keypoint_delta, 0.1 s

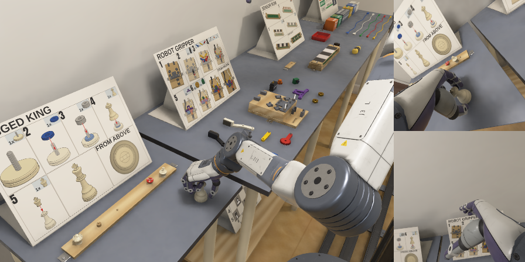R 131 228 1085, -68 66 -32, -53 -15 83, 96, tips 15 -12 123, 21 106 124, 4 106 125, -13 107 122, -28 104 102. L 37 690 699, 0 100 0, 92 0 -40, 42, tips 15 -18 124, 24 -75 126, 6 -75 125, -10 -40 66, -21 -39 59. Camera 719, 2 57 82, 100 -3 0

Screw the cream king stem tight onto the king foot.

R500500500 L500500500487500506514500494t500489500i500513500m500512500r500500499l500500500
